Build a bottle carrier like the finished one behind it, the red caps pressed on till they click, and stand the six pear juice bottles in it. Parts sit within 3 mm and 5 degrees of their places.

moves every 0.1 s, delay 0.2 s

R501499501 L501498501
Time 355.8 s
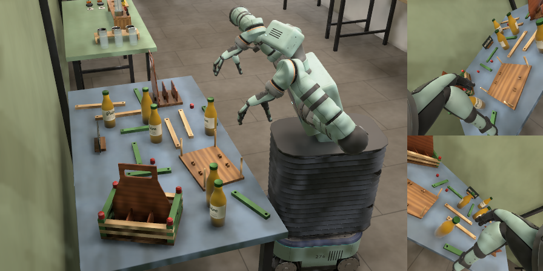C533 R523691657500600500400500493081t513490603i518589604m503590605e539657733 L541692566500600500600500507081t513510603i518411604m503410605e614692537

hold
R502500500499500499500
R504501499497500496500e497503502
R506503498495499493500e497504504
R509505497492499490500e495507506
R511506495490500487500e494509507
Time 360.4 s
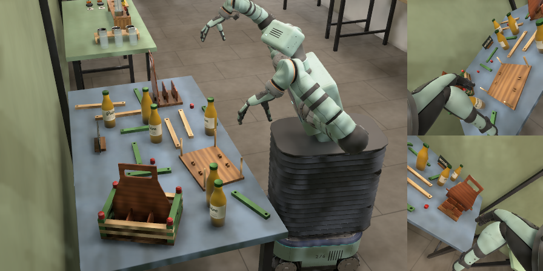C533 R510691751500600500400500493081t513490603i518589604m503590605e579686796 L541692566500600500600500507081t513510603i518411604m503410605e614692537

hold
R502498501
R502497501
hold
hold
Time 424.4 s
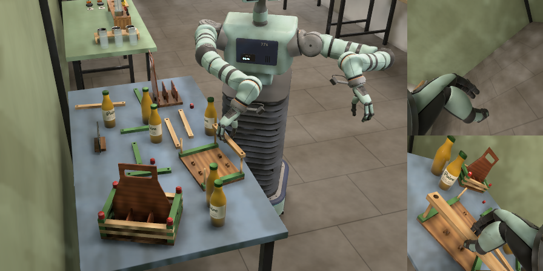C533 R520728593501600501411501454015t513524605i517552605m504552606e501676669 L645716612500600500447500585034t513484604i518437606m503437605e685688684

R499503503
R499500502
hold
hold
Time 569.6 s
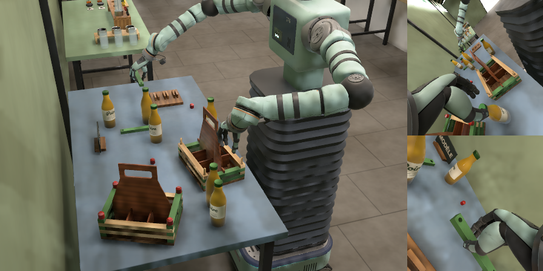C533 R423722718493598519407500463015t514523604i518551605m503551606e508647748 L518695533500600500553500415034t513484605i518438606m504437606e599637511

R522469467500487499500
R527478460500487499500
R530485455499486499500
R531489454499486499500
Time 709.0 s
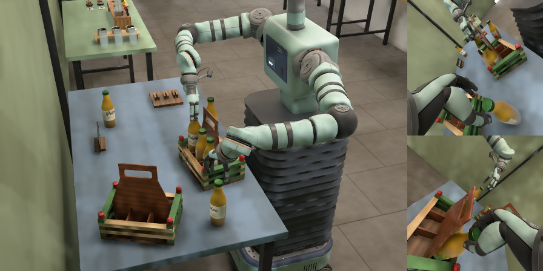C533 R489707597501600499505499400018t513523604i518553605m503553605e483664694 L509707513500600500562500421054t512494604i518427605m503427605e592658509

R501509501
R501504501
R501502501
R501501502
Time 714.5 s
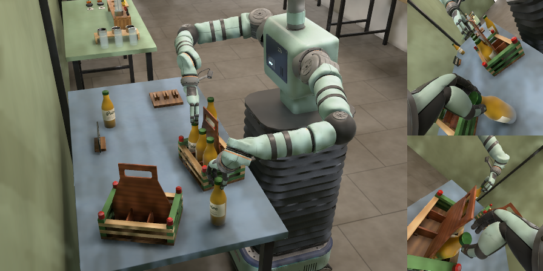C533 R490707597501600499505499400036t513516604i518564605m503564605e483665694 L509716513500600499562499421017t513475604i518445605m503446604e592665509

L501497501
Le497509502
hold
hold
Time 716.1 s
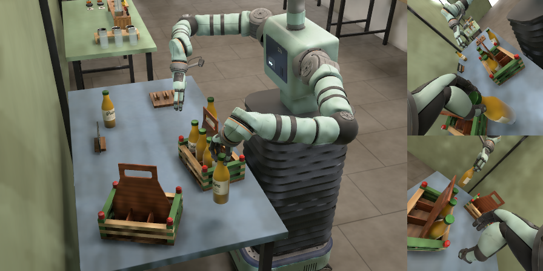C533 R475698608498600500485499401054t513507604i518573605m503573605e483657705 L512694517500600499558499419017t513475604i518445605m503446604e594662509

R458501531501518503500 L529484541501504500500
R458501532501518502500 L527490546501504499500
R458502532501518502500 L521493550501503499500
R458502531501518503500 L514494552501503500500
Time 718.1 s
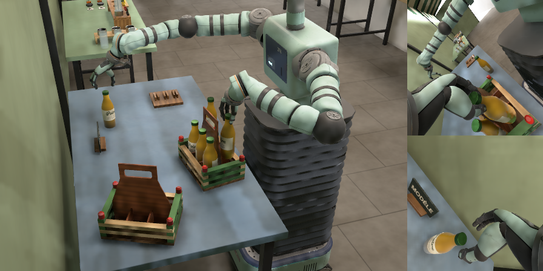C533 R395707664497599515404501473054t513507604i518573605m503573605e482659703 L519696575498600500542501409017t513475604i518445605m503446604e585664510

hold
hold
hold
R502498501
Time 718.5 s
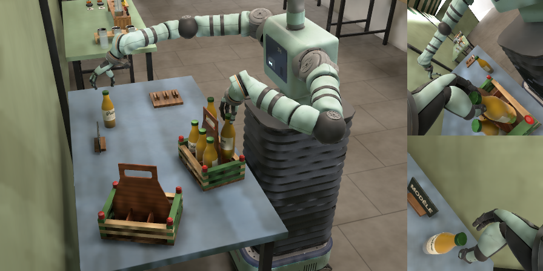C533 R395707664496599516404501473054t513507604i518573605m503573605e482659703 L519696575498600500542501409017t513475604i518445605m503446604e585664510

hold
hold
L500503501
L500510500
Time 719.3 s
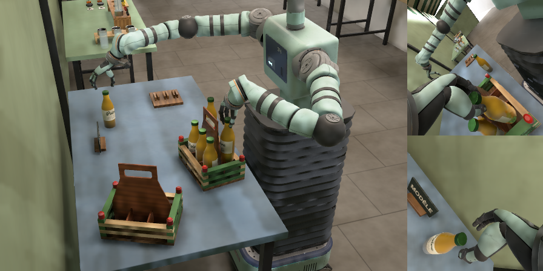C533 R395707664496599516404501473054t513507604i518573605m503573605e482659703 L519701575498600501542501409017t513475604i518445605m503446604e585667510

L501518500
L501514501
L501508501
L501504501
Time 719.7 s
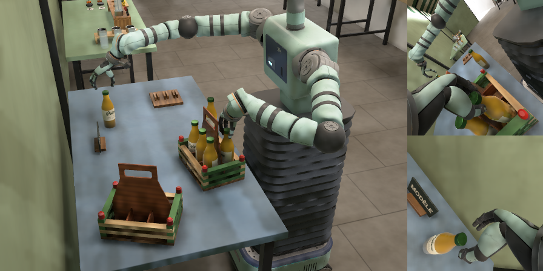C533 R395707664496599516404501473054t513507604i518573605m503573605e482659703 L519711574499600501542501409017t513475604i518445605m503447604e587673511

L501502501
L501501501
L501501501
L501501501
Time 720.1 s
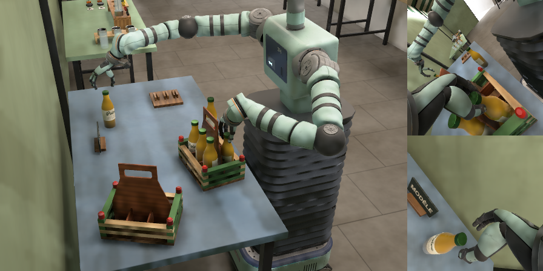C533 R395707664496599516404501473054t513507604i518573605m503573605e482659703 L519715574499600501542501409017t513475604i518445605m503446604e587675511

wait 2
L501501500t502486496i499510497m500503499
L501502500t501495499i500504499m500501500
Lt500501500i500499500m500499500
Lt500501500i500499500m500499500
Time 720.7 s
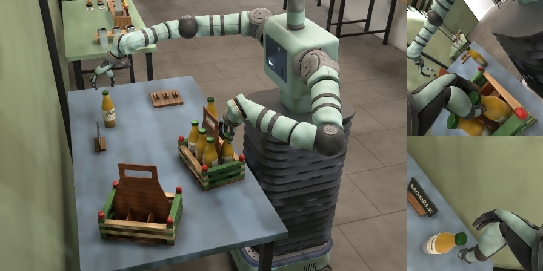C533 R395707664496599516404501473054t513507604i518573605m503573605e482659703 L518716574498600501543501410017t513476604i518445605m503446604e587676511

Lt500502500i500498500m500498500
Lt500502500i500498500m500498500
Lt500506500i500494500m500494500
Lt500507500i500493500m500491500
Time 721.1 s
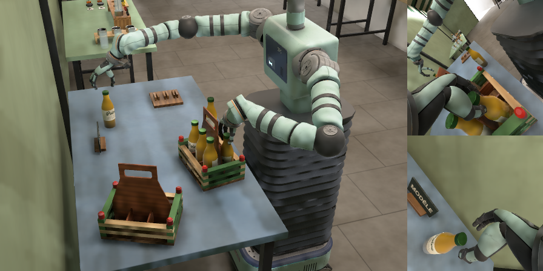C533 R395707664496599516404501473054t513507604i518573605m503573605e482659703 L518716574499600501543501410021t513477604i518443605m503444604e587676512

Li500495500
Lm500496501
Lm500500501
hold
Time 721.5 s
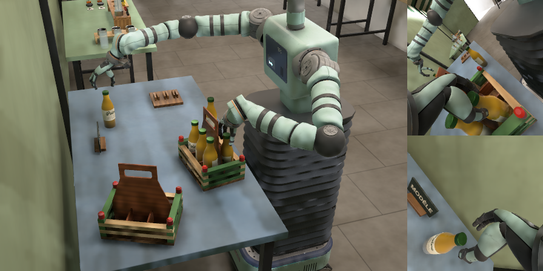C533 R395707664496599516404501473054t513507604i518573605m503573605e482659703 L519716574499600501542501409035t513484604i518437605m503436604e587676512

L501499500
hold
L501498500
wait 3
R503506501t500507500i500494500m500495500 L501490501
R503514500t500513500i500488500m500489500 L501480501
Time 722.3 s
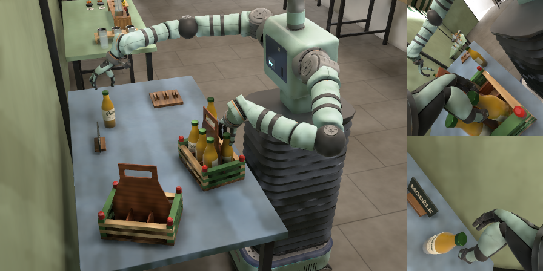C533 R395707664496599516404501473054t513507604i518573605m503573605e482659703 L519716574499600501542501409036t513485604i518436605m503437605e587676511

R503519500t500513500i500488500m500488500 L501478501
R502520501t500511500i500488500m500489500 L501481501
R502516501499500501500t500509500i500490500m500489500 L501488501
R502509501t500501500i500498500m501500500
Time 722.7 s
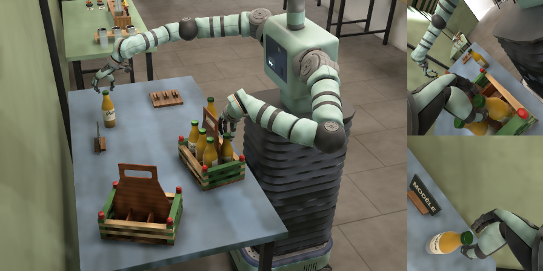C533 R396713664496599516404501473035t513516604i518563605m503564605e483662703 L519710574498600500543501410036t513485604i518436605m503437605e587672511

R502503501t501510497i500493498m500497499
Rt502519494i499488496m500496498
R501499501t502524491i499484494m500492497
Rt502521492m500494498
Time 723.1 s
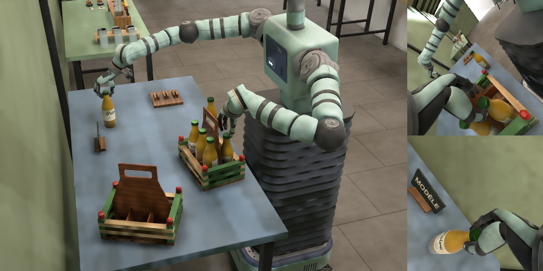C533 R396718664495599515404500473022t513522604i518556605m504558605e483664703 L519707574498600501542501409036t513485604i518436605m503437605e586670510

Rt503522492i499482494m500494499
hold
hold
R501498501t502516495i500487496m501497499
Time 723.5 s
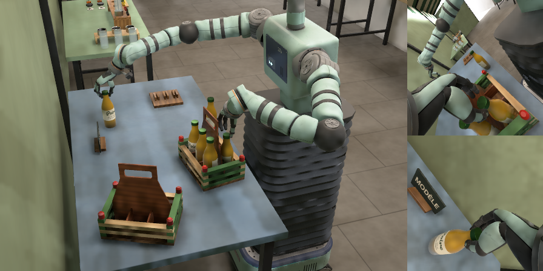C533 R396718664495599515404500473017t512525603i517555605m503554604e483665702 L519707574498600501542501409036t513485604i518436605m503437605e586670510

R501495501t502513496i501489497m501498499
R501491500t502512496m501499499
R502491500t502513496m500498499
Rt502514496i499488496m500497499
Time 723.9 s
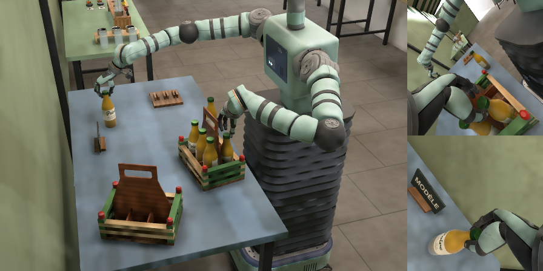C533 R396718664496599515404500473018t513525604i517555605m503554604e483664702 L518708574499600501542501409036t513485604i518436605m503437605e586670510

R503495501t502516495i499486496m500496499
Rt502518494i499486495m500496498 L502498500
Rt503518494
hold
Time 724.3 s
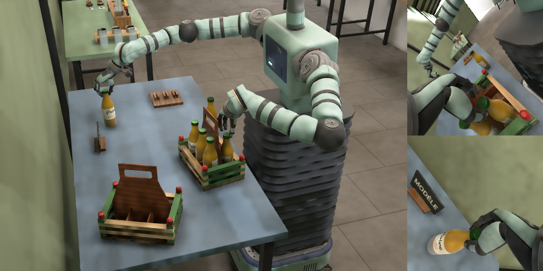C533 R396716664495599515404500473018t513525604i518555605m503554604e483663703 L518707574499600501542501409036t513485604i518436605m503437605e586670510

hold
hold
Rm500497499
hold
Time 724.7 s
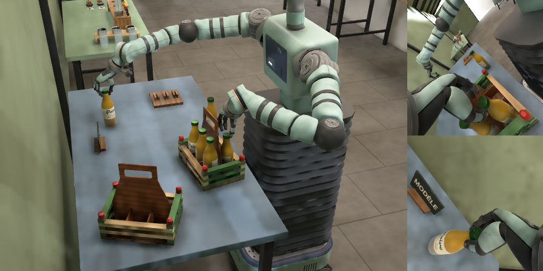C533 R396716664496599515404500473017t513525604i518555605m503553604e483663703 L518707574499600501542501409036t513485604i518436605m503437605e586670510

hold
hold
hold
hold
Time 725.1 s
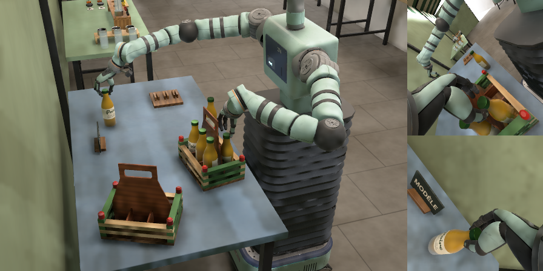C533 R396716664495599515404500473017t513525604i518555605m503553604e483663703 L519707574499600501542501409036t513485604i518436605m503437605e586670510

hold
hold
R502497500
hold
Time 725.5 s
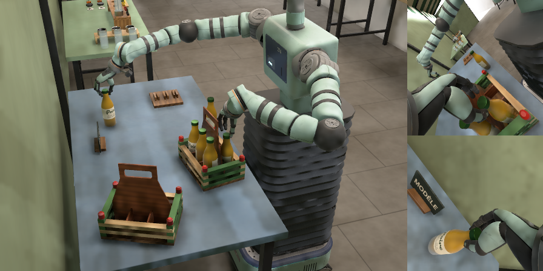C533 R396716664495599515404500473017t513525604i518555605m503553604e483663703 L519707574499600501542501409036t513485604i518436605m503437605e586670510

hold
R503492500500499500500 L501489500
R504486500500498500500 L502477499
R507477500500496500500 L505467494
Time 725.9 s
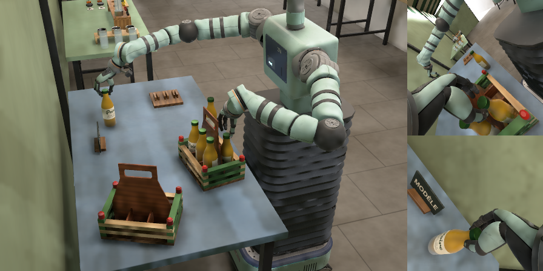C533 R396716664495599515404500473017t513525604i518555605m503553604e483663703 L519707574499600501542501409036t513485604i518436605m503437605e586670510

R511469500500494500500 L509463486
R520464497500491500500e502481521 L515474471500499500500e529475499
R530463495500490500500 L522489458500498499500
R540466493500489500500 L526498452500498499500
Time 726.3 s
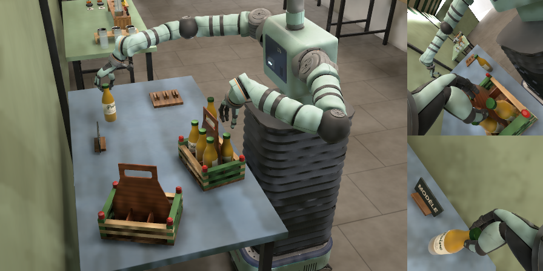C533 R398708663495599515406500467017t513525604i518555605m503553604e483660708 L520695571498600501543501410036t513485604i518436605m503437605e589660509

R546472491499488500500 L525502451500498500500e542480507
R549480491499488499500 L524504451
R550486490500488499500 L523505451499498499500
R551491489500488499500 L512506453499498499500e514519502
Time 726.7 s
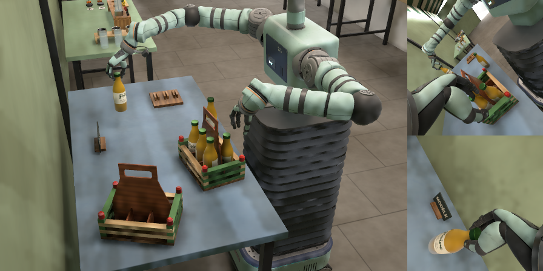C533 R416694660491599513414498450017t513525604i518555605m503553604e488650725 L530693548498600501545502411036t513485604i518436605m503437605e612649511

R552493488500488499500 L498507460499498499500e495510498
R551495488500488499500 L478507484499498499500
R551494488499489499500 L463505508499497499500
R551498487500489499500 L456505523
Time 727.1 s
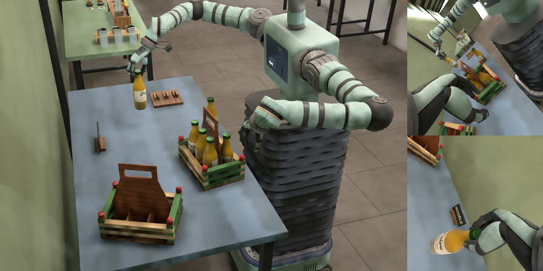C533 R435691655489599512423499437017t513525604i518555605m503553604e491648732 L534695531499600501547502412036t513485604i518436605m503437605e615655512

R551496485500488499500 L453503529499498500500
R551495482499488499500 L453502530499498501500
R551495480499488499500 L454503530499498501500
R550495478500488499500 L460509528
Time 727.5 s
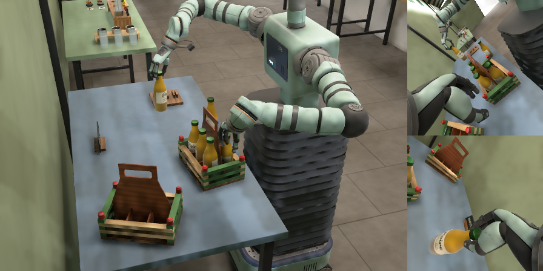C533 R457690649486599510435498424017t514525604i519555605m503553604e493646735 L516698538501600501550500413036t513485604i518436605m503437605e597660509

R549495476500488499500 L466517524500498501500
R549495475500488499500 L477525517
R548495473499488499500 L488530510
R547495471499488500500 L495529505
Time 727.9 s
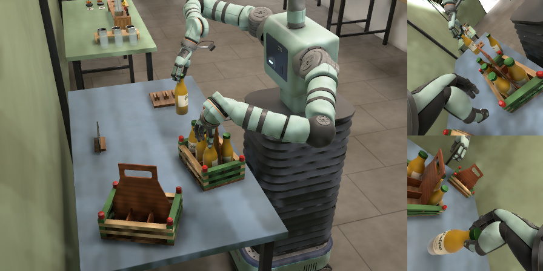C533 R478688639485599507449498414017t514525604i519555605m503553604e491644731 L498702549501600501552500415036t513485604i518436605m503437605e577669512

R545495470500488500500 L499523502
R544495469500488499500 L501513501
R542496468499488499500 L501503502
R539498466499488500500
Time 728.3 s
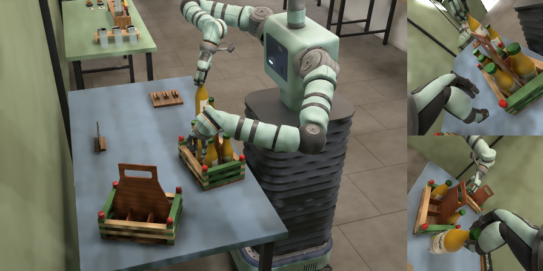C533 R498687626484599504465498406017t514525604i519555605m503553604e485643716 L494715551500600501553500415036t513485604i518436605m503437605e574677515

R536500464499488500500
R528502462499488500500
R519505462499489499500
R507509466499491499500
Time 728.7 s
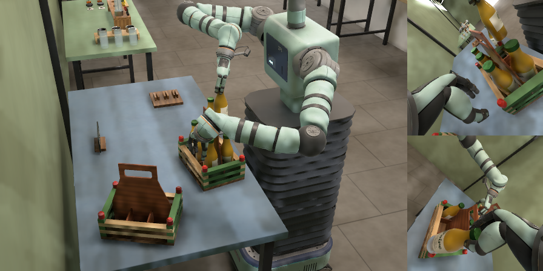C533 R515687611484599501483498401017t514525604i519555605m503553604e483642694 L494716552500600500553500415036t513485604i518436605m503437605e575678515

R495511471499492500500
R488510479499493500500
R485509486499494500500
R486506491499496500500
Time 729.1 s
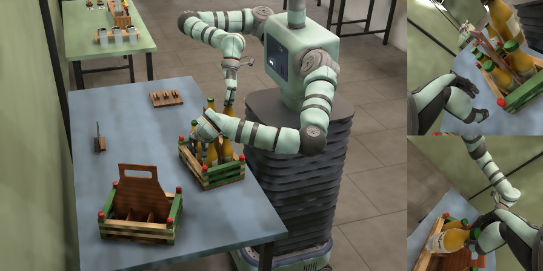C533 R519692595484599499497498400017t514525604i519555605m503553604e484648681 L494716551500600501553501415036t513485604i518436605m503437605e574678515

R490503495499498500500
R496500499499499500500
hold
hold
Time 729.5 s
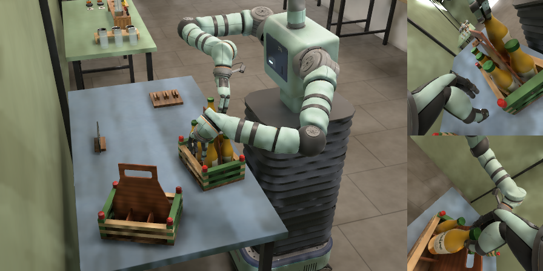C533 R513696590485599497504498400017t514525604i519555605m503553604e484653680 L494716552500600500553500415036t513485604i518436605m503437605e575678515

hold
hold
R499498502
hold
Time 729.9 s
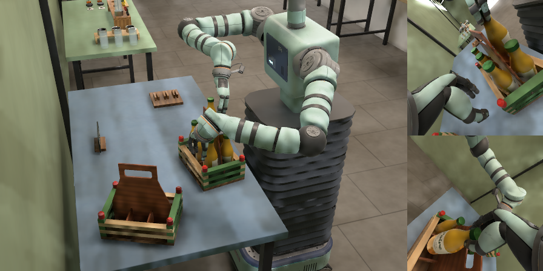C533 R513696590485599497504497400017t514525604i519555605m503553604e484654680 L494716552500600501553501415036t513485604i518436605m503437605e575678515

hold
hold
hold
hold
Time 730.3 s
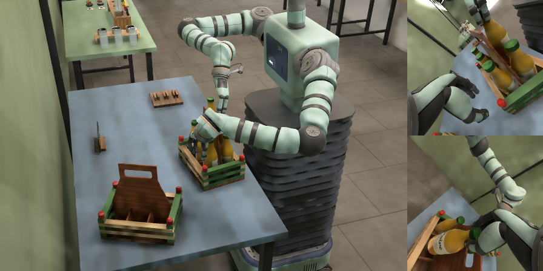C533 R512696590485599497504497400017t514525604i519555605m503553604e484654681 L494716552500600501553501415036t513485604i518436605m503437605e575678515

hold
R500503502
R500510502
R499516501
R499520501500500501500
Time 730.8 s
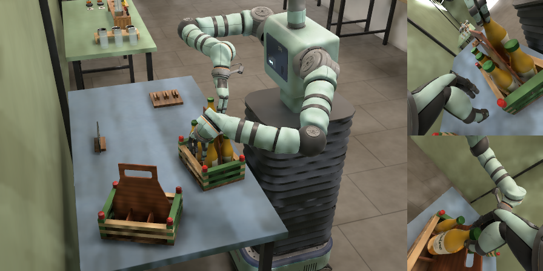C533 R512697590485599497504497400017t514525604i519555605m503553604e484655681 L494716552500600501553501415036t513485604i518436605m503437605e575678515

R499522502
R500520502
R501517502
R501514501
